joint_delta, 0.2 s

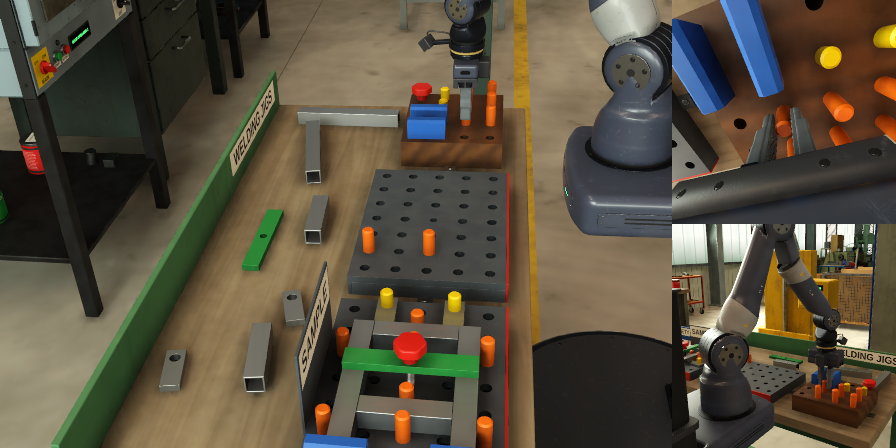R joints 28 30 111 0 39 -27, 365 -163 86, 0 0 -100, -1 -100 0, 18. Torso joints 526. Base. Camera 315 1428 842, 17 -82 -54, -98 -17 -6

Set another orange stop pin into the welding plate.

R500476496501527500491 B500500500
